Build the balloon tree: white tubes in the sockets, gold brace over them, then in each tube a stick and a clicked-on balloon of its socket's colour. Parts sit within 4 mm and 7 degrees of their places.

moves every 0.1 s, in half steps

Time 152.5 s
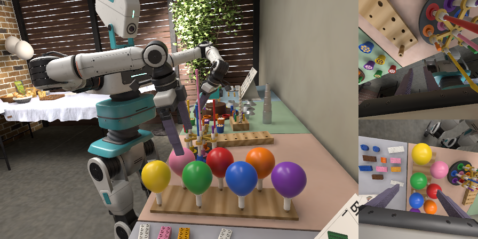C517 R498569428519597515521482596128e410511423 L515587570454585525453500412036e536510625

R466490482486494516500e502470507
R467490485489494515500e500474506
R470488484489496513500e503478505
R472488484490496511500e501480504
R475490487492496510500e501482504
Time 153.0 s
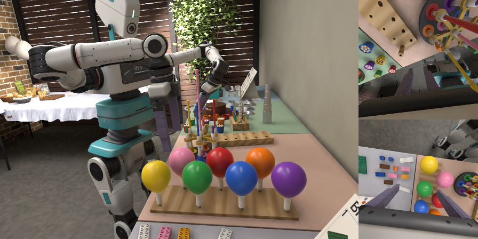C517 R490566424507600505518493598128e410504425 L515587570454585525453500412036e536510625

R478492489492498510500e503484505
R484492491493500508500e503486505
R488492492496500505500e503490503
R491494495499500504500e501492503
R493498496499500504500
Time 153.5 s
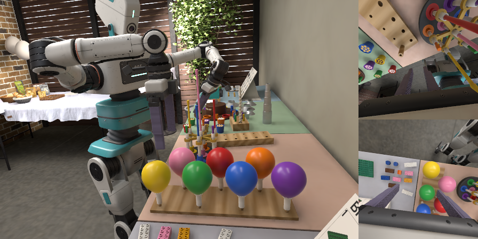C517 R486564422501600501518499598128e410501426 L515587570454585525453500412036e536510625

hold
R500500500
hold
hold
R509510505 L511488493
R519522513 L524472485
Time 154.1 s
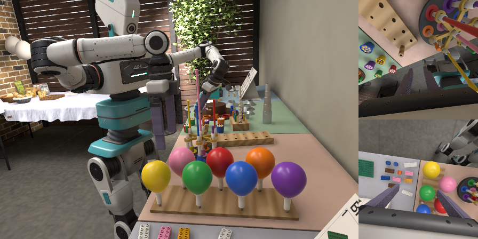C517 R487566422500600500518500598128e411501426 L517585569454585525453500412036e536510625

R535538520 L540452473
R546552528 L549440466
R552560532498498499500 L552436463
R554562533 L549440466
R552562532501500498500 L538454475
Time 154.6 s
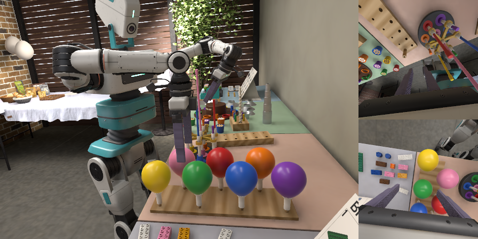C517 R500580430499600500517500599128e424506428 L529569561454585525453500412036e537504616

R547560528 L524472485
R535552520 L511488493
R521540513 L503496497
R511530506
R504522501
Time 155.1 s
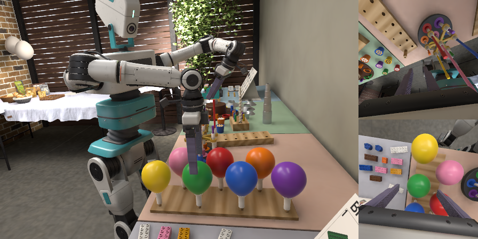C517 R507592434500600500517500598128e433512431 L532566559454585525453500412036e538503613

R500514500
R498508499
hold
hold
hold
R500514500
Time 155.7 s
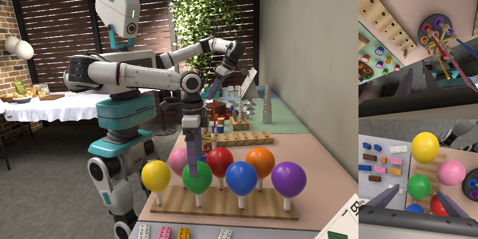C517 R506594434500600500517500598128e432513431 L532566559454585525453500412036e538503613

R499530502
R499542502
R499548504
R497552503e504514501
R497550501e504516501
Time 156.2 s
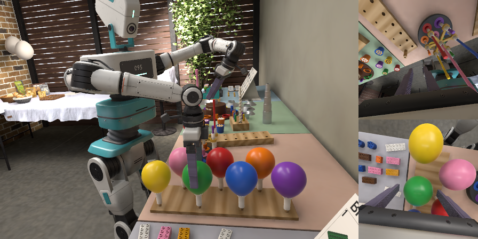C517 R506605435500600500517500599128e434517431 L532567559454585525453500412036e538503613

R497544501
R497538501500500500460
R499524502500500500460
R500510500500500500460
R500502500
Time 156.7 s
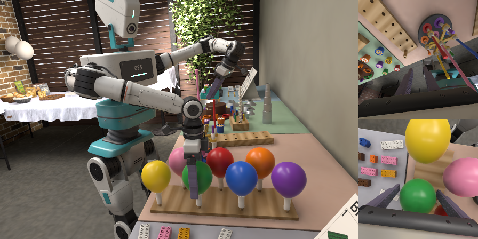C517 R506613435500600500517500599114e435521431 L532566559454585525453500412036e538503613

R500500500500500500460
R500500500500500500490
R500500500500500500490
R500500500500500500490
R500500500500500500490
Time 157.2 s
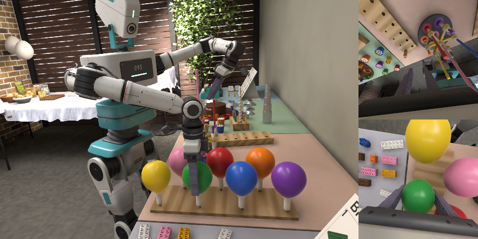C517 R506613435500600500517500598089e435521431 L532566559454585525453500412036e538503613

R500500500500500500490
R500500500500500500490
R500500500500500500490
R500502500500500500490
R500502500500500500490
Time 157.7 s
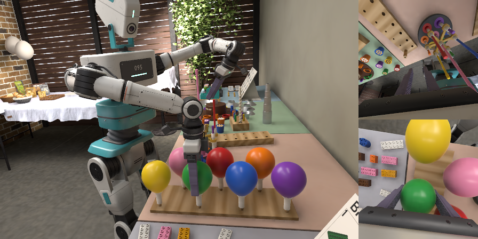C517 R506613435500600500517500599094e435521431 L532566559454585525453500412036e538503613

R500502500500500500490
R500496500500500500490
R500486500500500500490
R500474500500500500490
R500462500
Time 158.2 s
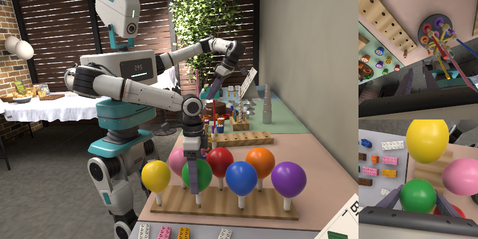C517 R506610435500600500517500599098e434520431 L532566559454585525453500412036e538503613

R499448502500502500500
R499428504500508500500
R494410511500512500500
R488400517500514500500
R482400530499514502500e480444504
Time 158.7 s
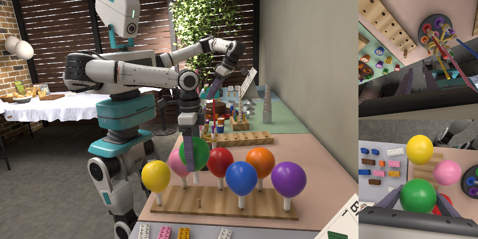C517 R504590437501600500525500597098e430510430 L532566559454585525453500412036e538503613

R475404542501514503500e479444506
R472412558501516503500
R470424570502516501500
R468438582502514501500
R470452591502514501500
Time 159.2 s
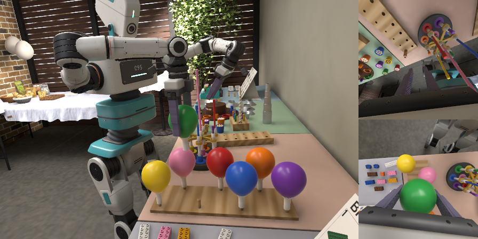C517 R497567454501600500538500592098e425497432 L532566559454585525453500412036e538503613

R473464599499514502500
R478474604501514503500
R485484609502516501500
R491492609502516501500e536466537
R497498611502514501500
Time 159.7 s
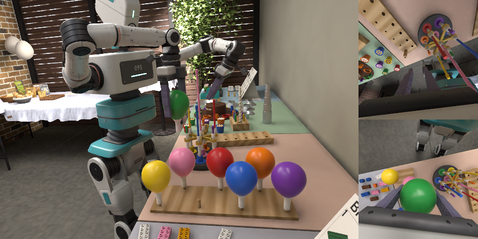C517 R492561482500600499551501586098e430488439 L532566559454585525453500412036e538503613

R503502611502514501500
R510506609502514501500
R517510607501516498500
R522514604501516498500
R528518600503514499500
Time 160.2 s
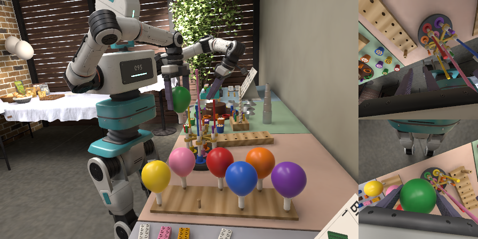C517 R495563511500600499563501578098e447483456 L532566559454585525453500412036e538503613

R528520581502512501500
R523520556502508501500
R515518532501504498500
R506520513501502498500
R501516503
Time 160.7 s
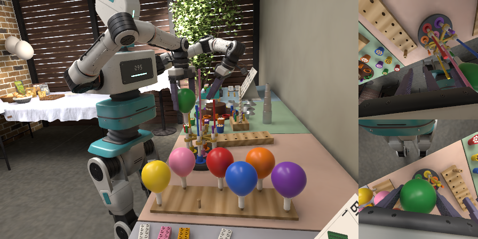C517 R500568525500600499568501573098e456485467 L532566559454585525453500412036e538503613

R501512498
R501506498
hold
hold
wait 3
R496506501
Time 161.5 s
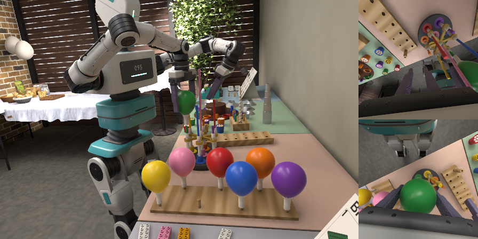C517 R500570525500600500568500573098e456485467 L532566559454585525453500412036e538503613

R492514504502500501500
R495522503
R497524501
R499520502
R502514501
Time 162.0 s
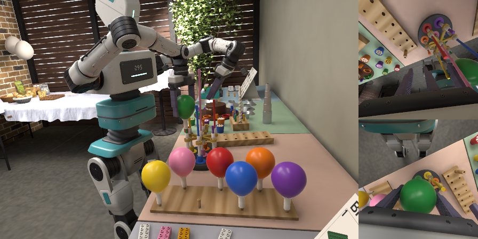C517 R499575525500600500568500573098e457487466 L532566559454585525453500412036e538503613

hold
R500502500
hold
hold
R500506500
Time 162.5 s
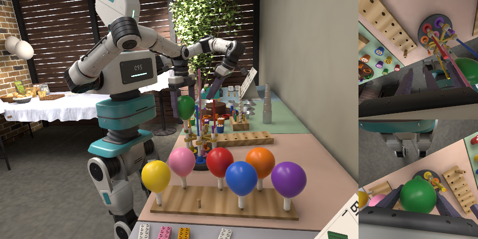C517 R499576526500600500568500573098e457488466 L532566559454585525453500412036e538503613

R500514500
R500518500499500502500
R499524497499500504500
R495532496
R493538496500500506500
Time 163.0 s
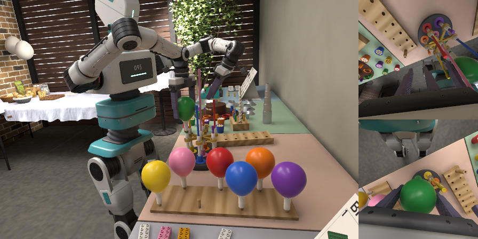C517 R499577526500600500568500573098e458488467 L531566559454585525453500412036e538503613

R493544496
R493550496
R491550495498498506500
R492550493
hold
hold
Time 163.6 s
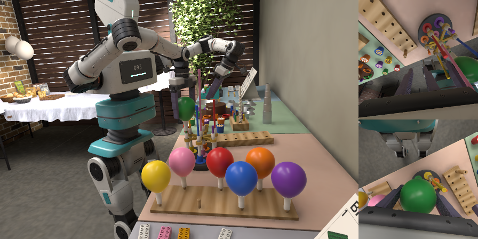C517 R499577525499600501568500573098e458489466 L531566559454585525453500412036e538503613

R493540496
R494528498499500504500
R498516499500500500500
R500506500
R500498500500500500500
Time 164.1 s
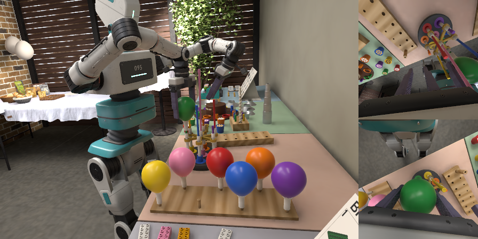C517 R499577525499600500568500573098e458489466 L531567559454585525453500412036e538503613

R499490502
R500488500
R500492500
hold
hold
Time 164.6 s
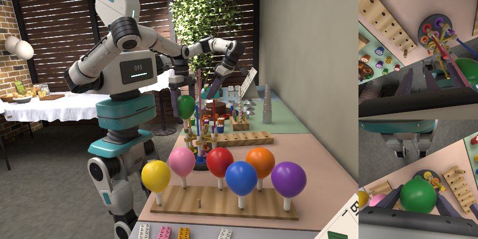C517 R499575525499600500568500573098e457488466 L532566559454585525453500412036e538503613

hold
R503502499
R504504499
hold
hold
R501500498
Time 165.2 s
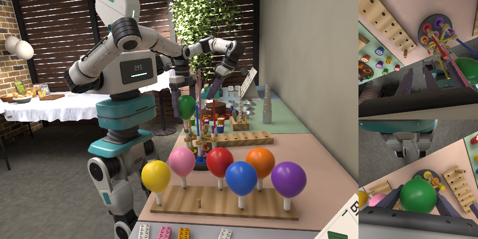C517 R500576525499600500568500573098e458488467 L532566559454585525453500412036e538503613

hold
hold
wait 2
R500502500
R502504501
hold
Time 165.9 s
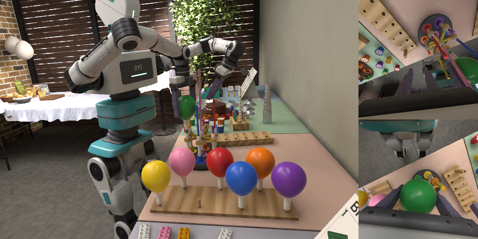C517 R500576525499600500568500573098e458488466 L532566559454585525453500412036e538503613

hold
hold
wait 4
R497508501499500497509
R494514500499500496500e497492503
R496510501
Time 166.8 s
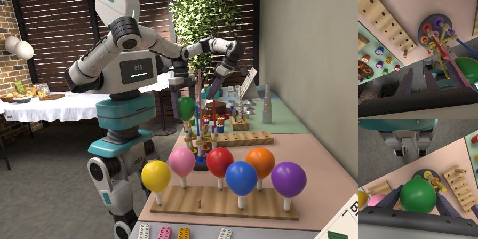C517 R500577525501600500568499573098e457487467 L532566559454585525453500412036e538503613

R498506499500500500509
R500506500499500502509
R500506500499500502509
R498506499500500500509
R498506499500498500509
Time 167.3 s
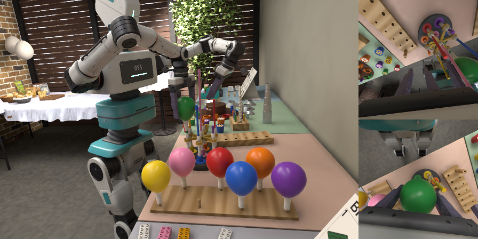C517 R499577526501600500568499573099e457487467 L532566559454585525453500412036e538503613

R499506497500498500509
hold
R500506500499500502509
hold
hold
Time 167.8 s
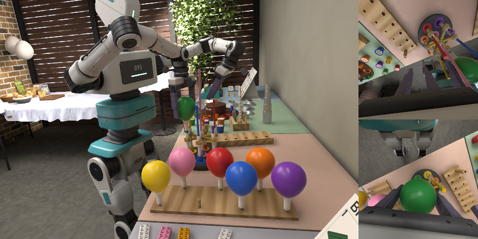C517 R499577526501600500568499574099e457487467 L532566559454585525453500412036e538503613

R498506499500500500529
hold
hold
hold
hold
hold
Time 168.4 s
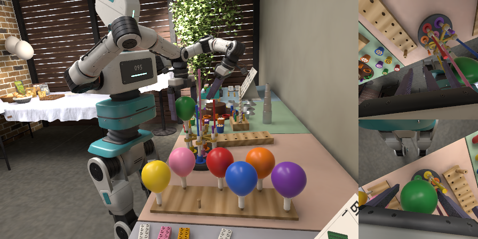C517 R499578526501600500568499574128e458487467 L532566559454585525453500412036e538503613

hold
R500480500501504498500 L504494489497500495500
R502456501501506498500 L508486475495500490500
R499426497503508497500 L511476460489500482500
R494410494504512495500 L516468446485500474500e490464486
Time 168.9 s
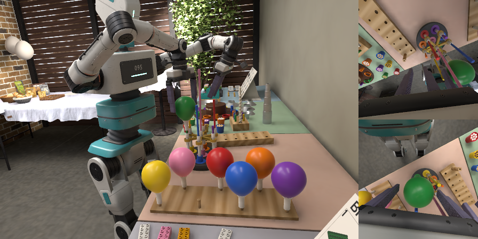C517 R499566525503600501572497570128e454483466 L534563553462591520453500412036e537500611

R484414473504514493500 L518462441485500470500
R474432451504512495500 L519462437485500470500
R468458426505512497500 L522462435484500472500
R465480408503510497500 L521462437484500472500
R465498398503510499500 L518464445485500474500
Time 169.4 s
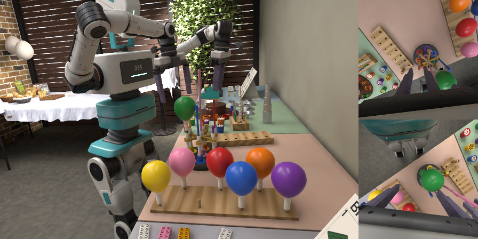C517 R491553507509600504579491561128e437478451 L539552536489599506453500412036e534491606

R467508396502508501500 L513472456488500479500
R469516397500508500500 L511480468491500484500
R472520396499508502500 L508486477495500490500
R473520396499508502500e433530454 L504492489497500495500
R476522395499508502500e434528463
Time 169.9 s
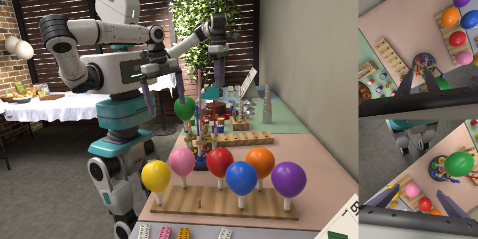C517 R483558479509599505583490555128e417486434 L541548529500600500453500412036e532487603

R476522395497508503500
R476522395497510503500
R474522394499510504500
R474524394499508504500
R474524394496508505500
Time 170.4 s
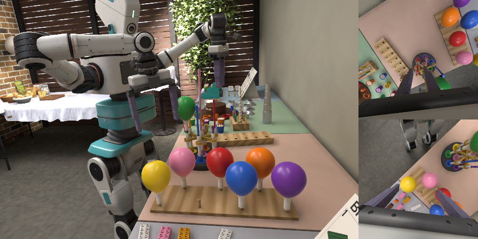C517 R476564450506600504587493548128e401496427 L541548529499600500453500412036e532487603

R473522396496508507500
R475518399496510507500e477516494
R475516403496508507500e480508497
R480508422494506504500
R484504442495506503500
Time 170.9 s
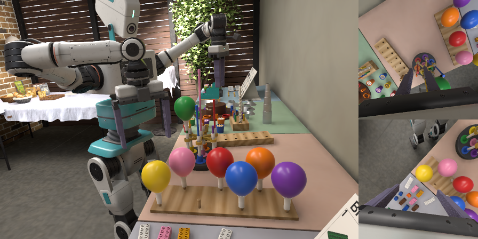C517 R470568426501600501591499542128e394501425 L541548529499600500453500412036e532487603

R490500461497504503500
R495500477
R497500489
hold
hold
hold
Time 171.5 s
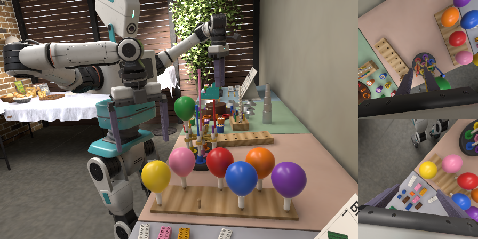C517 R469568421500600500591500541128e394502425 L541548529499600500453500412036e532487603

B500500502
B500500509
B500500518
B500500528
R504498501 B500500538
